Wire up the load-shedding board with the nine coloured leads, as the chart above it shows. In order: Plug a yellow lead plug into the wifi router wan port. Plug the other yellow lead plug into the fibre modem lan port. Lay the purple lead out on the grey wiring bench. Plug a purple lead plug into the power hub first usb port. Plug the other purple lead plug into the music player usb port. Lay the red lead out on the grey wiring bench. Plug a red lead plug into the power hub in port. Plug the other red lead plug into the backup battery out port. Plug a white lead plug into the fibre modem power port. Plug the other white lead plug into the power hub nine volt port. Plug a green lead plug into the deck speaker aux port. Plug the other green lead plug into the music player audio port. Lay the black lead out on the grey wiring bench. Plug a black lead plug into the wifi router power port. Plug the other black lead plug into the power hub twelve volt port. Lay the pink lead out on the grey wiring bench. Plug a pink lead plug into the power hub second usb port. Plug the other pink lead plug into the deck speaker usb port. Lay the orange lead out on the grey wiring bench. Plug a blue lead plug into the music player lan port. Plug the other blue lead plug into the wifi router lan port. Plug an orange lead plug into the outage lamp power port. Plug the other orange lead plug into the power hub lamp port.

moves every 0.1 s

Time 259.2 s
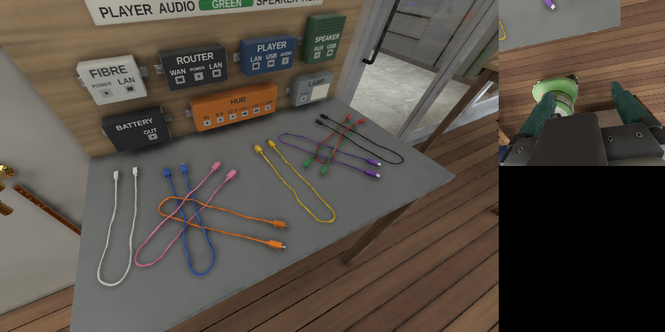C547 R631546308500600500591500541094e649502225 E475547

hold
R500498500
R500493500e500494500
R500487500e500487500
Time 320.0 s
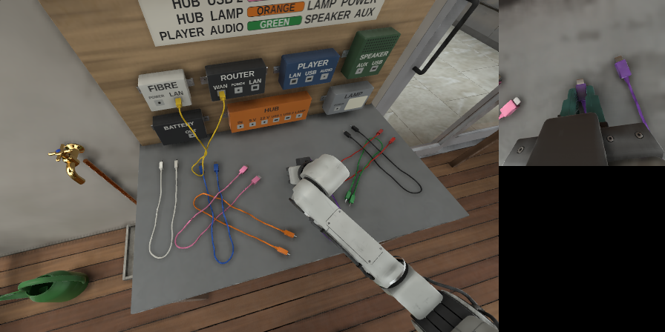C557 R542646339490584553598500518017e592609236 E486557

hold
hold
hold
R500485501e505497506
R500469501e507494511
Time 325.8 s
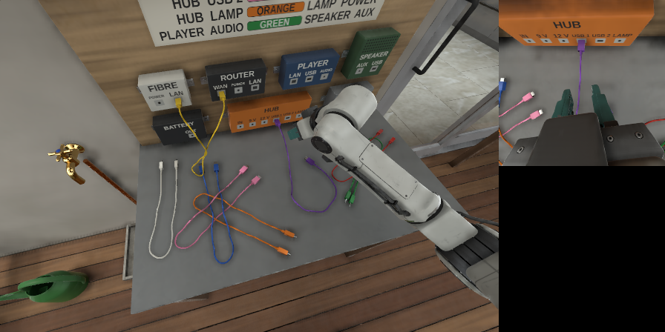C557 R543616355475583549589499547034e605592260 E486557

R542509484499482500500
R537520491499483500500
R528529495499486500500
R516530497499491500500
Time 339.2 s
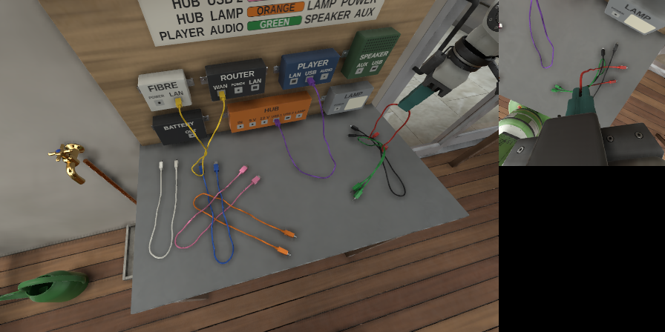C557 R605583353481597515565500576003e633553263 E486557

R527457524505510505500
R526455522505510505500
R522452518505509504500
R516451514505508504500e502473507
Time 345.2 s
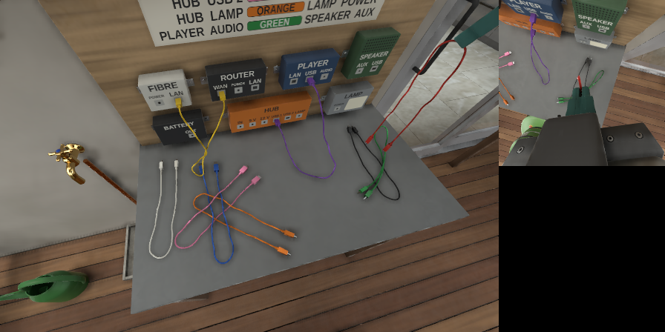C557 R617552363477593529578500562003e634535268 E486557

hold
hold
hold
hold
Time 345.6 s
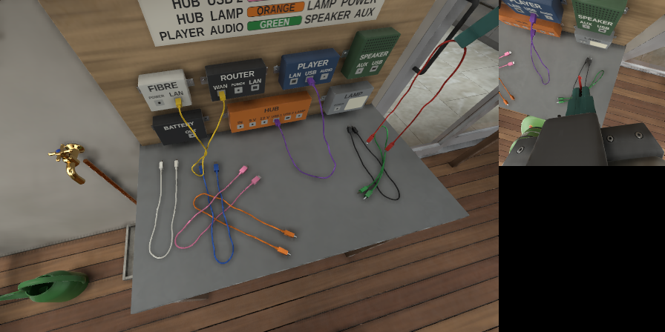C557 R617552363477593529578500562003e634535268 E486557

hold
hold
hold
hold
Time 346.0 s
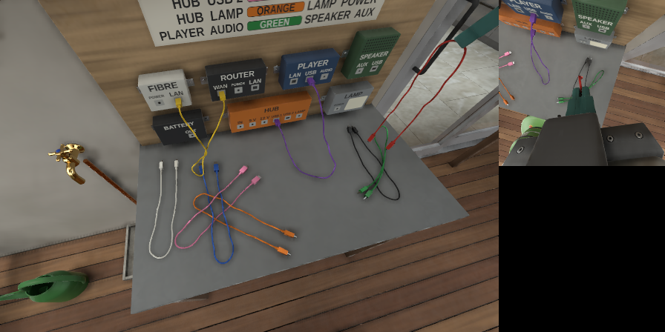C557 R617552363477593529578500562003e634535268 E486557

hold
hold
hold
hold
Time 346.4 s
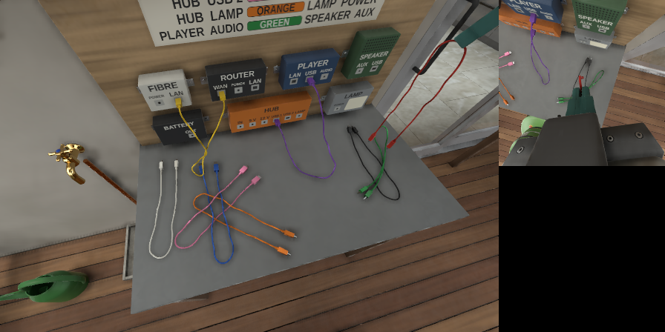C557 R617552363477593529578500562003e634535268 E486557

hold
hold
hold
hold
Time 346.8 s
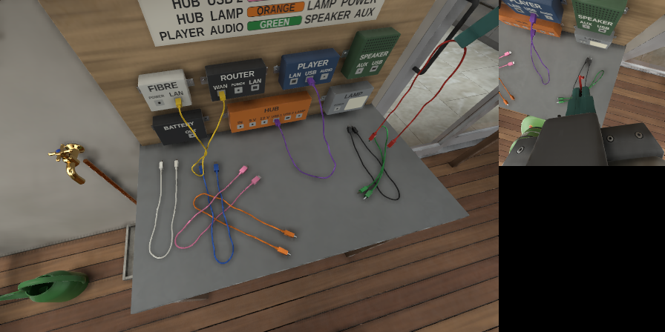C557 R617552363477593529578500562003e634535268 E486557

hold
hold
hold
hold
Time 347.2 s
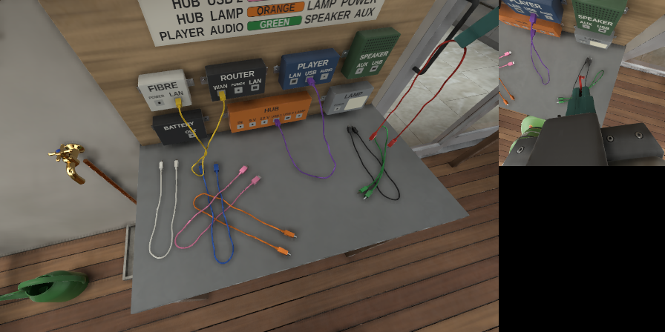C557 R617552363477593529578500562003e634535268 E486557

hold
hold
hold
hold
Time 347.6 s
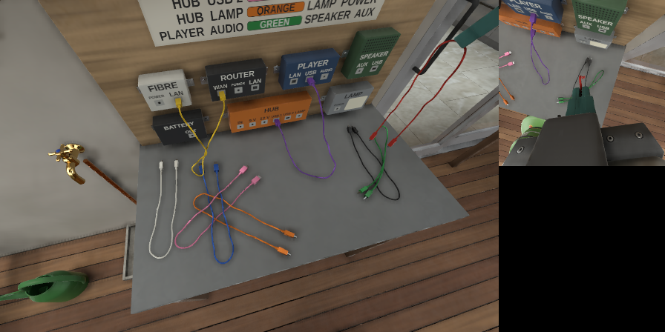C557 R617552363477593529578500562003e634535268 E486557

hold
hold
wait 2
R497499499
R495497497
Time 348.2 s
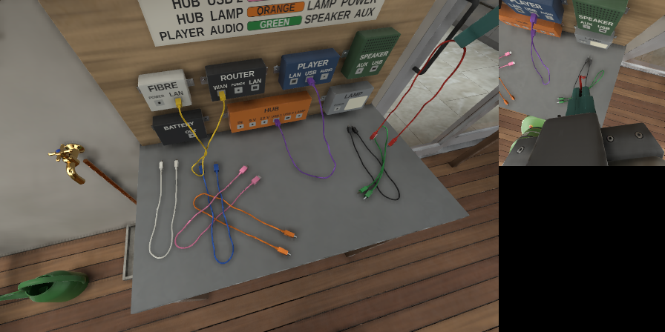C557 R617552363477593529578500562003e634535268 E486557

R490495495500501500500
R486493492
R481492490500501500500
R477490487500502500500e503499496
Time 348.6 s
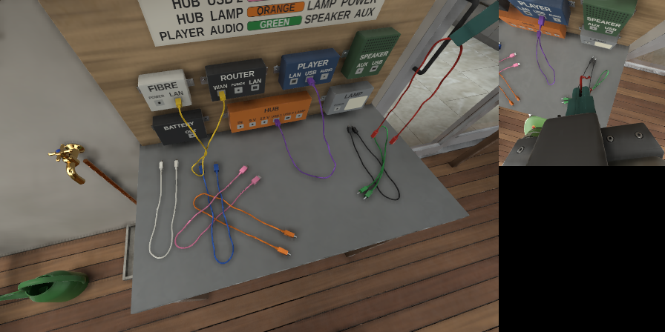C557 R611549360477593530579500561003e635536267 E486557

R471488484e505495493
R466488481500502501500e508486490
R460489479500502501500e506486493
R456489476499503500500e502491498
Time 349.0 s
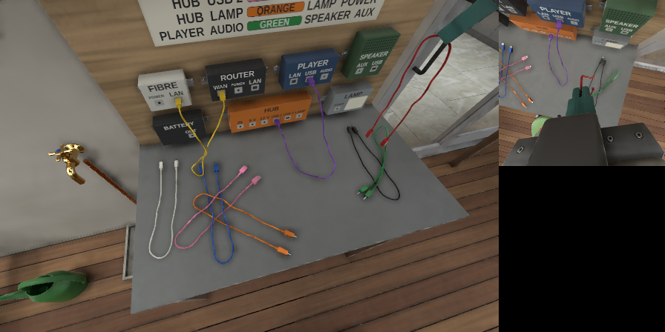C557 R595544351479593531581499558003e637532264 E486557

R450489474499503500500e498494504
R446489472500503501500e496494507
R444491471500503501500e494493510
R444493471500503500500e492492513
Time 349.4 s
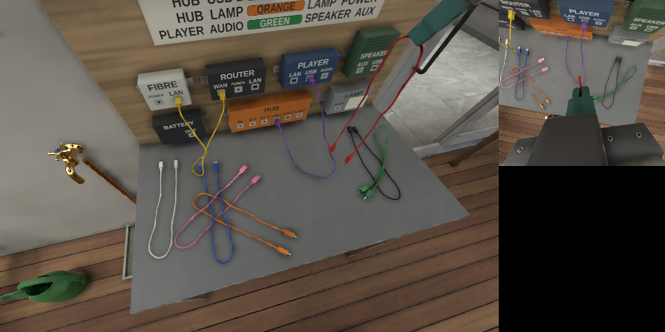C557 R572540340480593532584499554003e636528266 E486557

R444495470499503500500e490490516
R444497470499503501500e487487519
R445501471499503501500e484487521
R447504472500503500500
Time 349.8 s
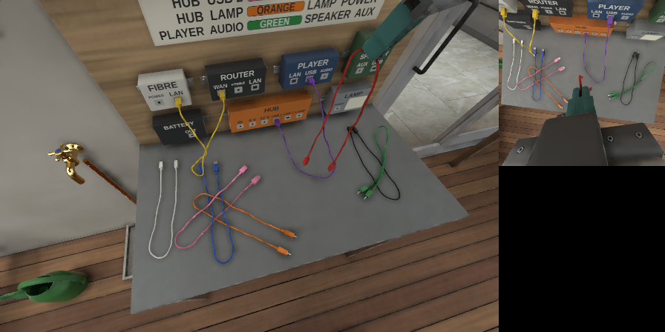C557 R549540327482593532587500550003e631523274 E486557

R451508474500503500500
R457513477500503500500
R466518481499503501500
R474522484499503501500
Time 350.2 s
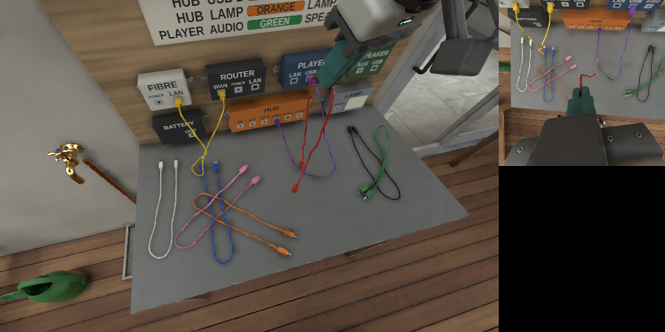C557 R533546318483593533589500546003e622521283 E486557

R484525488499503500500
R494527492499503499500
R506530496498503499500e505516495
R515533500498504499500e512519488
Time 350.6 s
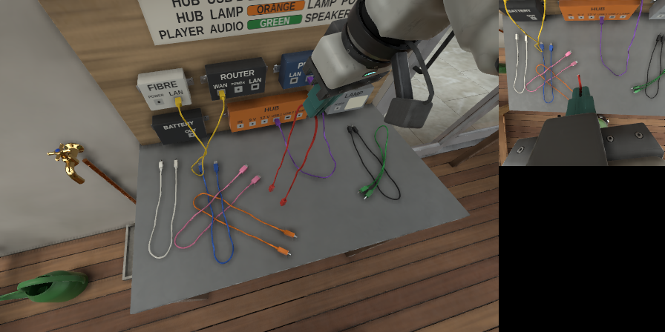C557 R532558316486594532591500541003e621527285 E486557

R526535505498504499500
R534537508498503499500
R540538509497503499500
R543537510496504498500
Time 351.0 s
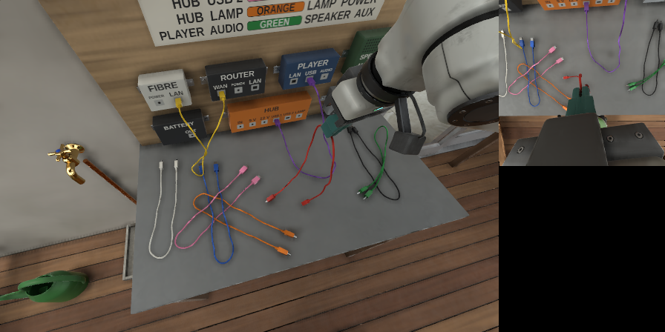C557 R546574319488595528593500537003e629539274 E486557

R547537512496504498500e521520465
R548538512496503498500e518517466
R547539511496503498500e515517468
R544541511496504498500e510518473
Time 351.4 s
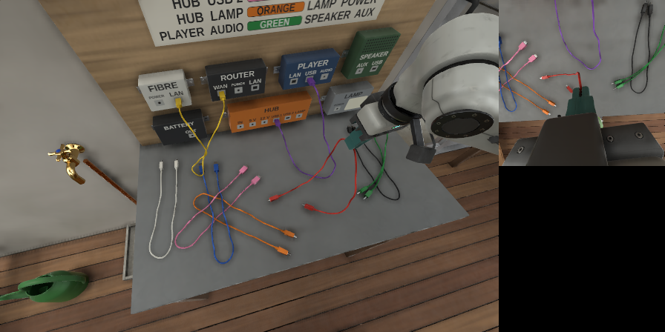C557 R566591324492597523595500532003e637548260 E486557

R542543511496504498500
R539546510496503498500e501525480
R535549508496503499500
R530551507497503499500
